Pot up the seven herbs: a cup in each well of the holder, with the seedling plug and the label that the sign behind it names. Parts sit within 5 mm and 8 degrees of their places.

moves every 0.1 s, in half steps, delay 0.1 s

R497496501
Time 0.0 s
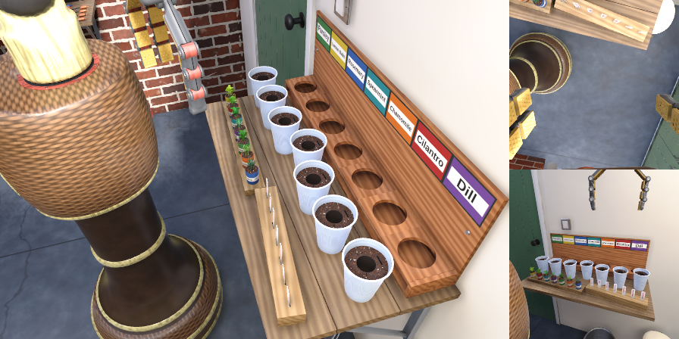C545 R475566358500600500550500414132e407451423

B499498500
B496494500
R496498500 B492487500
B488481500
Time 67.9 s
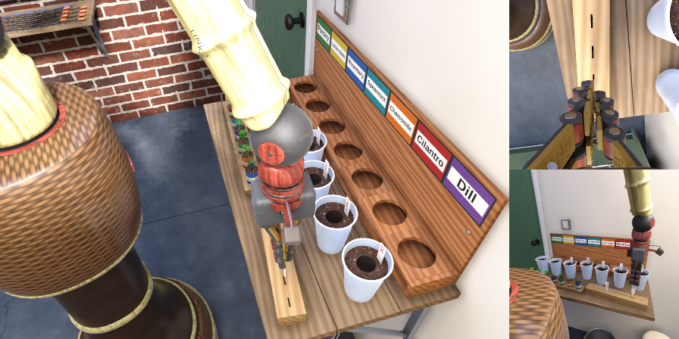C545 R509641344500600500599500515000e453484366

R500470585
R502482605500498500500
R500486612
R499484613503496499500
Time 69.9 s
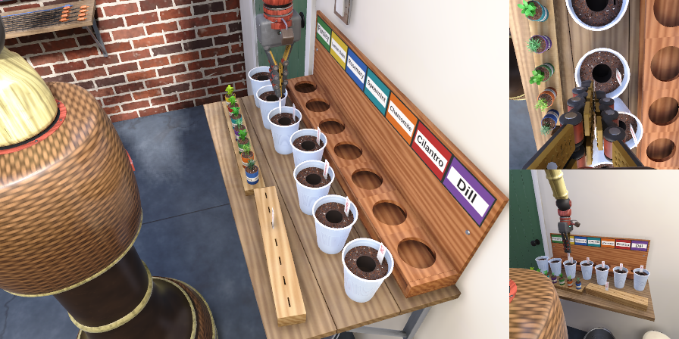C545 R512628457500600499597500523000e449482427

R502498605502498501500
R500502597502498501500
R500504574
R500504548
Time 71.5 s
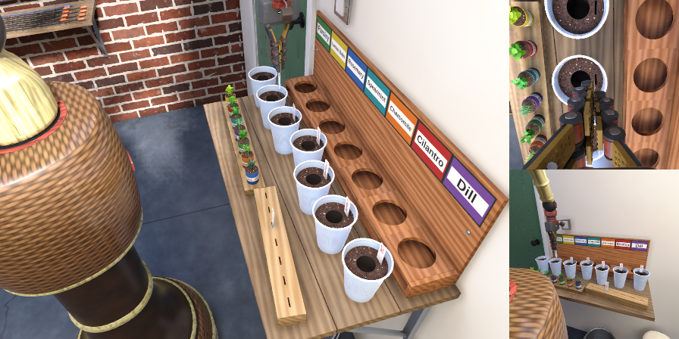C545 R513629484500600500597500525000e450489439

R502504494
R502506494
R503506492
R503508492
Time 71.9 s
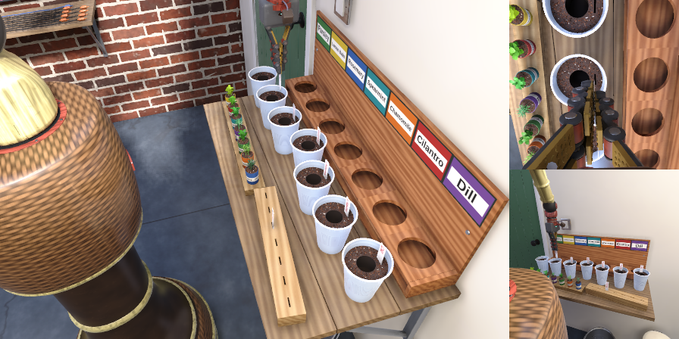C545 R514631483500600500597500525000e451490439

R500508493
R498508496
R499508497
R499510497
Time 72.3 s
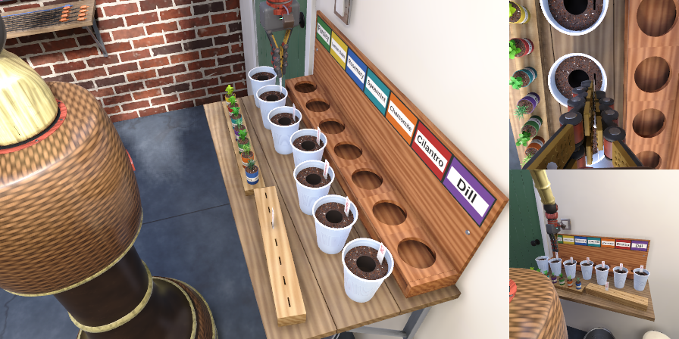C545 R514633483500600500597500525000e452491440

R499508497
R499508497
R499506497
R499510497
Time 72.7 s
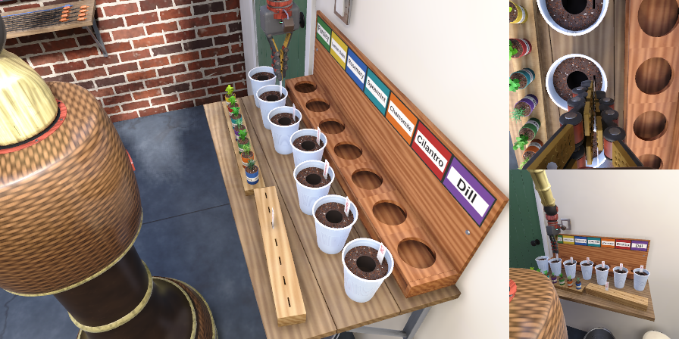C545 R514636483500600500597500525000e452493440

R499508497
R498508496
R499508497
R499508497
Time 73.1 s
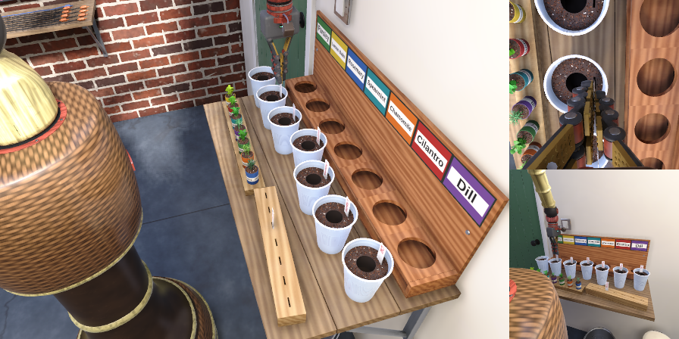C545 R514638483500600500597500525000e453494441

R499508497
R499508497
R499508497
R498508496
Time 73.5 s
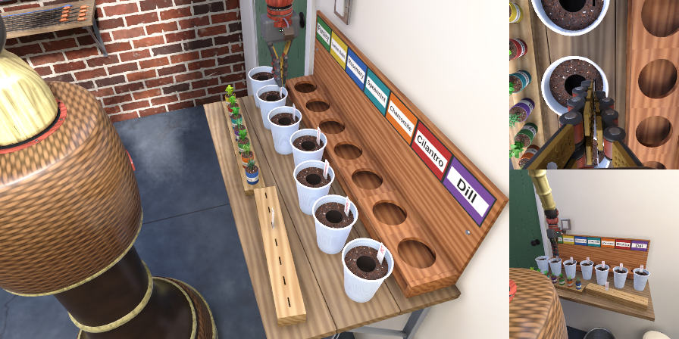C545 R514641483500600500597500525000e454496442

R498508496
R498508496
R499508497
R499508497500502500510
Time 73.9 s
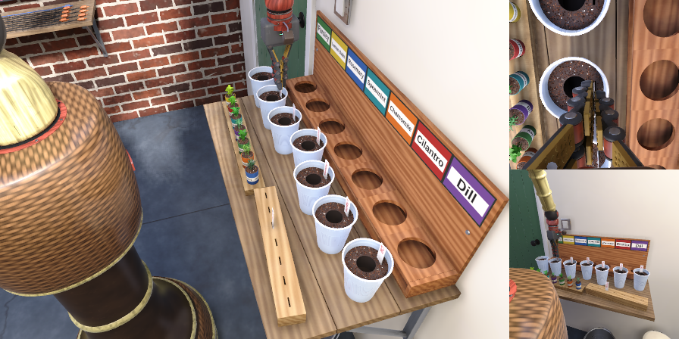C545 R514643483500600500597500525000e455497442

R498506496
R498500496
hold
hold
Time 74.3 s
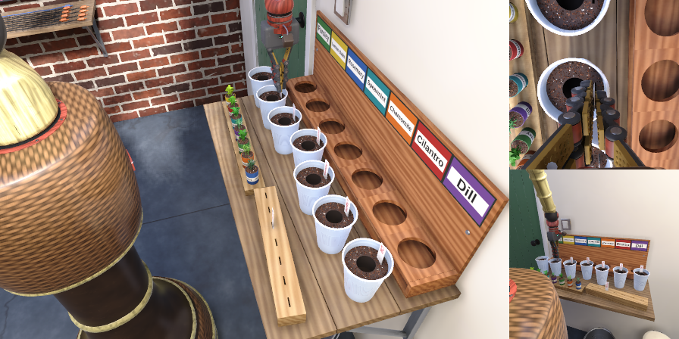C545 R514644483500600500597500524010e455498442

R499496497
hold
hold
hold
R499474497
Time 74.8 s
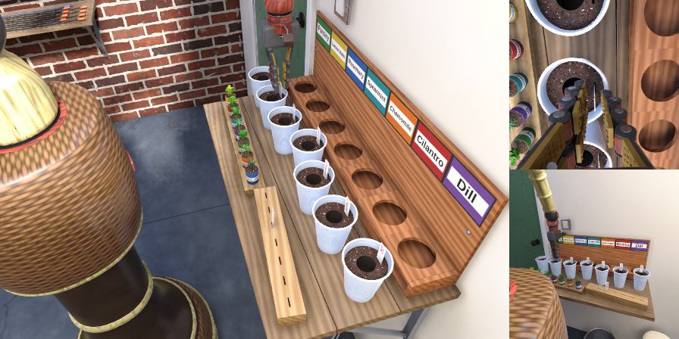C545 R514644483500600500597500524016e455498442

R499452494
R499434490
R495436478
R497458453
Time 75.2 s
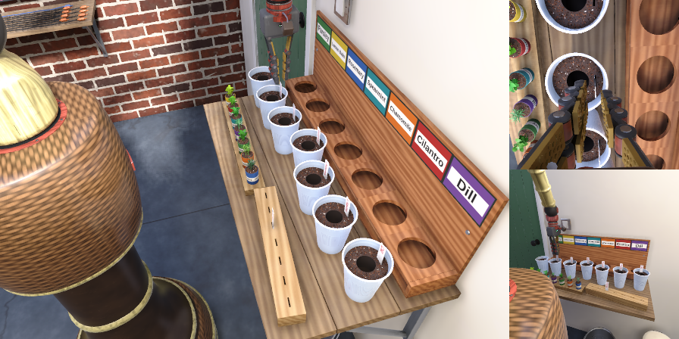C545 R514633481500600500597500524016e451490439

R495488423
R491508402500502500500
R492514393500504500500
R490516389
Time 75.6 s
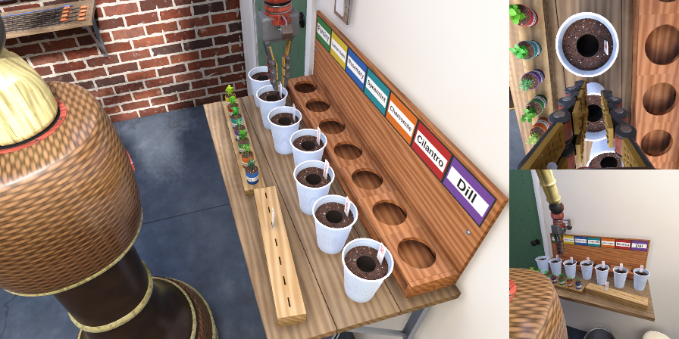C545 R512633463500600501597500523016e451486429

R490518389498502499500
R491516392498504499500
R489518391
R491516392
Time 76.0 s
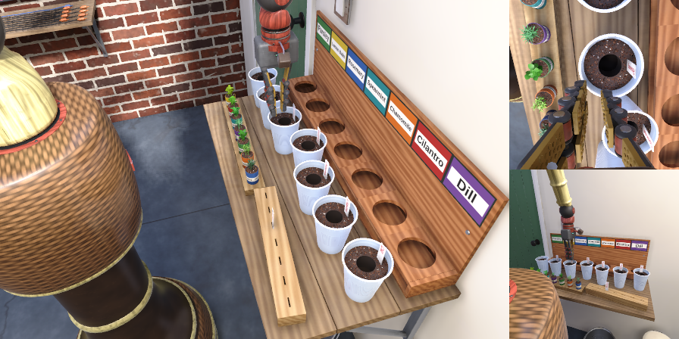C545 R510638440500600501598500521016e452484418

R489518391497502501500
R492516390498504499500
R489518391498504499500
R489518391
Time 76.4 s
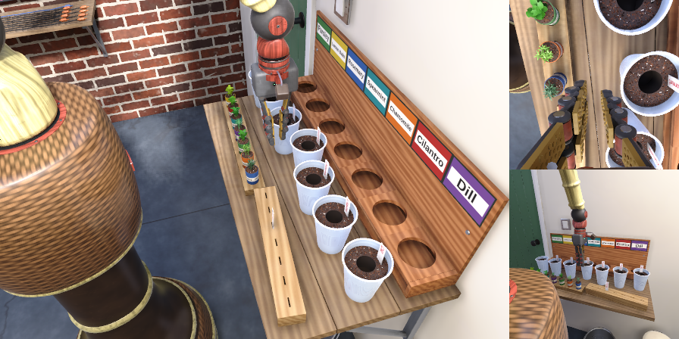C545 R508642417500600501598500519016e454484406

R491516392498504499500
R489516391
R488518393497504501500
R490516396
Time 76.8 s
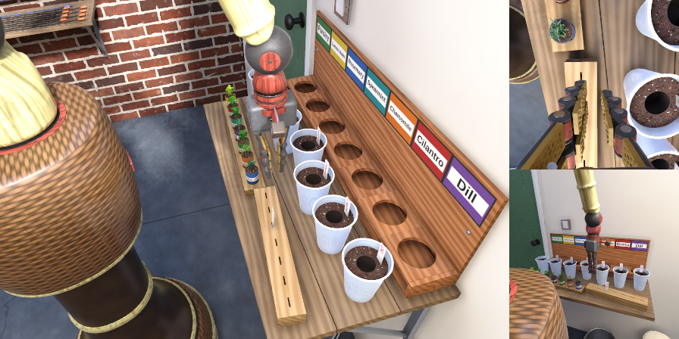C545 R505646394500600501599500517016e456485393

R492514405498502499500
R492510426498502499500
R492508450
R495502478
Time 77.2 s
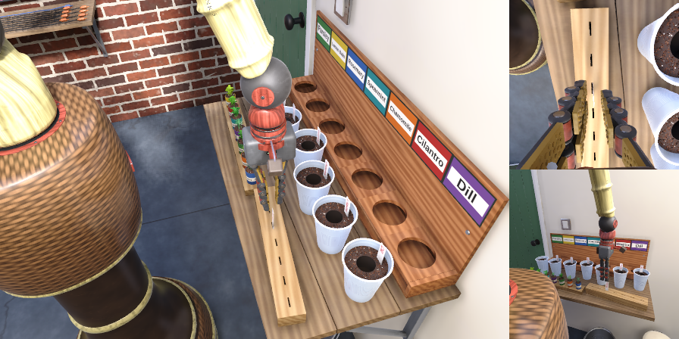C545 R504649378500600501599500515016e457487383

R497498493
hold
hold
hold
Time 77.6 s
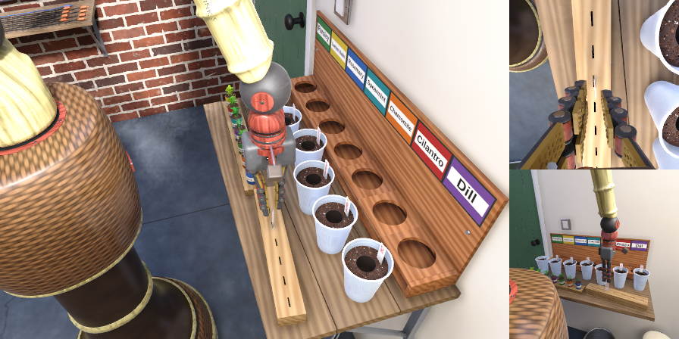C545 R504650377500600500599500515016e457487383

hold
R496496502
R495496504
hold
hold
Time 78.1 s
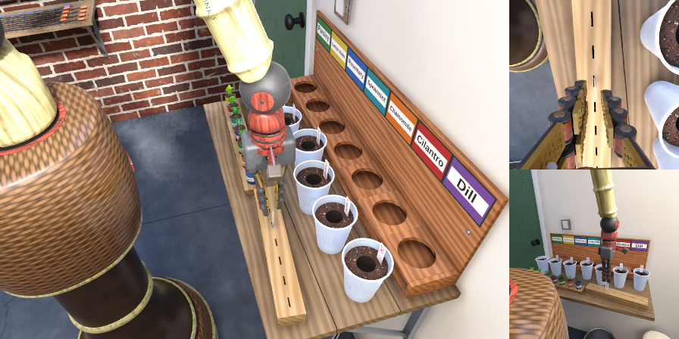C545 R504650377500600500599500515016e457487383

hold
R496516500500502500500
R496534500
R496538500
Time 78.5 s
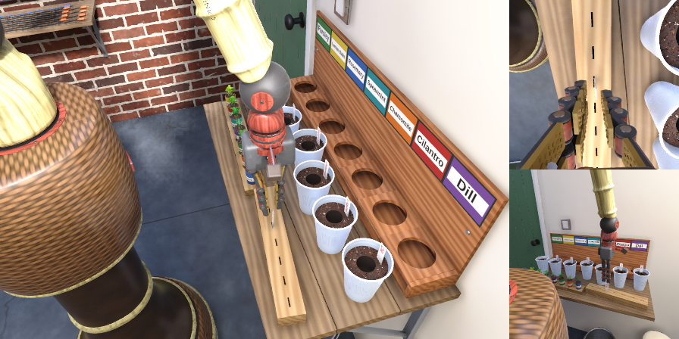C545 R503652377500600500599500514016e459490383

R500528500
R497514501
hold
hold
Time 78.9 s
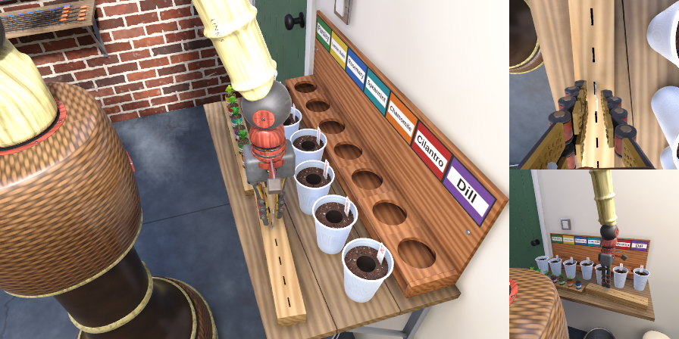C545 R504658377500600500599500514016e461493382

R497496501500500500484
hold
hold
hold
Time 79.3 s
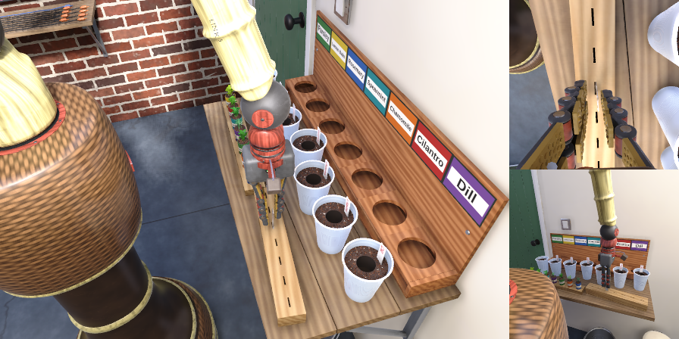C545 R504658377500600500599500514016e461493382

hold
hold
hold
hold
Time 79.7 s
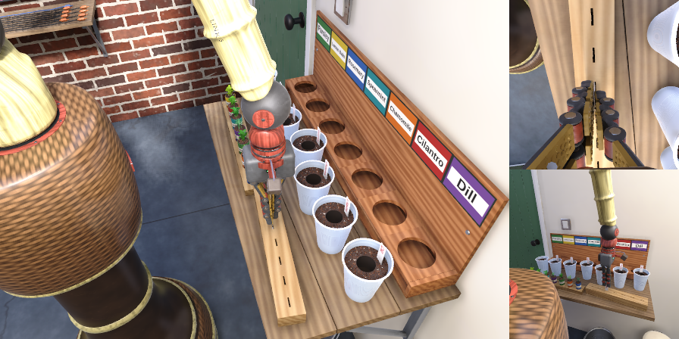C545 R504658377500600500599500514000e461493382

R497474501
R497446501
R496416502
R496404510
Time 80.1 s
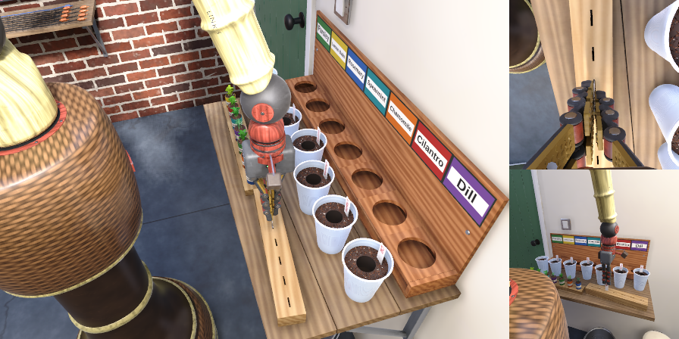C545 R504651377500600500599500514000e456486383

R498418537
R499444565
R500468593500498500500
R501478610502496501500
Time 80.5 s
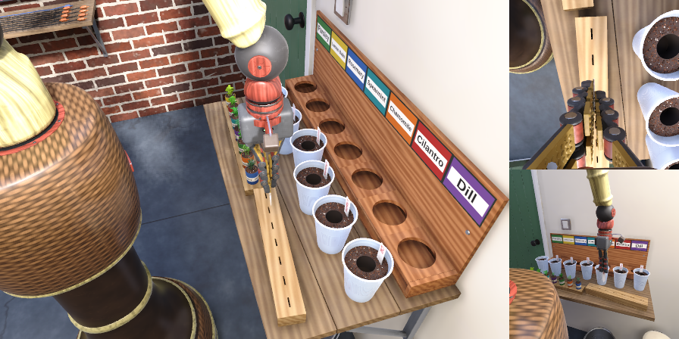C545 R504636386500600499599500514000e449478391

R500482616502496501500
R498480615
R496478614503498499500
R498478615503496499500
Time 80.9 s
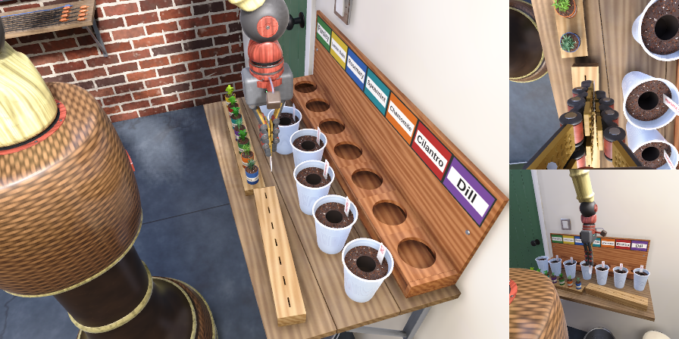C545 R504633410500600499599500517000e447476404

R500480616
R500482616502496501500
R501482614
R501484614503498499500
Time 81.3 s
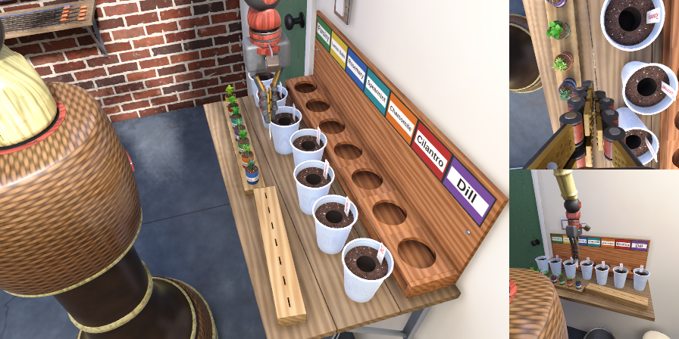C545 R505629435500600499598500519000e445477416

R498490615503498499500
R498494615503496499500
R501496614
R501498614503498499500
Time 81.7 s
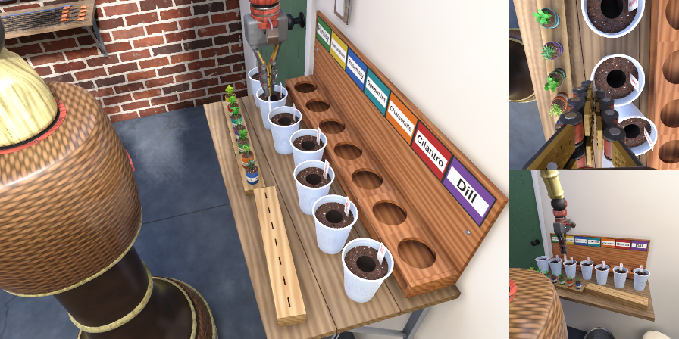C545 R505627459500600499598500521000e445480428

R501498614502496501500
R501496614
R502498613503496499500
R500498612
